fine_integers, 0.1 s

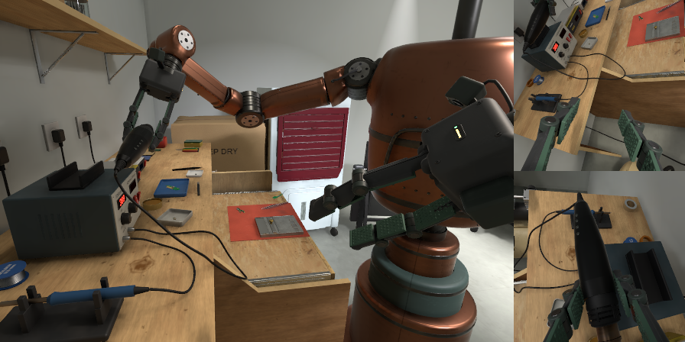R 658 -544 334, 57 16 -80, 69 -63 37, 44. L 694 -63 290, -6 -78 -63, -58 54 -61, 64. Camera 1009 28 449, -78 -56 -29, -58 81 1
65838,-54351,33434,25632,12928,9273,4356,69353,-6263,28965,7477,-24726,11530,6407

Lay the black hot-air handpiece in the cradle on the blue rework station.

67840,-60754,33973,25840,12853,9044,3385,69337,-6238,28972,7469,-24723,11529,6407
